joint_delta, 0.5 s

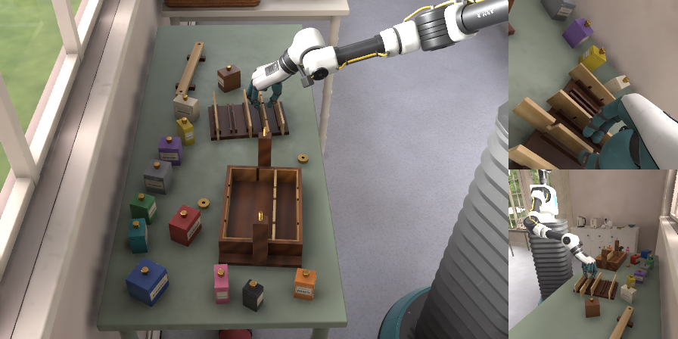R joints 0 51 70 37 -38 8, 402 -655 69, -1 -17 -98, 95 -31 4, 17, tips 15 31 125, 23 63 126, 7 63 126, -10 40 66, -21 39 59. Torso joints 427. Base. Camera 954 462 1030, -30 -65 -70, -91 42 0

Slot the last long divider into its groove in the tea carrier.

R520476465493516472483t500505499i500492499m500489499r500500500l500500500 B500500500
